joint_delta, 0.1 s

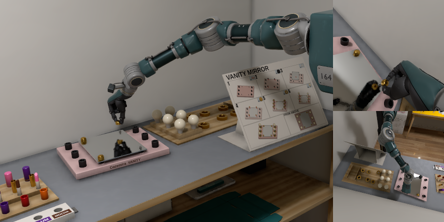R joints 54 86 -84 55 68 -42 65, 359 -790 93, -2 0 -100, 23 -97 0, 7, tips 16 31 124, 15 63 126, 7 44 65, -10 42 58, -22 41 53. Torso joints 748. Base. Camera 1106 683 677, -52 -79 -32, -82 57 -7

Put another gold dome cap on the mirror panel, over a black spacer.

R487482494479500516512493t501506498i501493498m500500499r499501499l500500499 B500500500
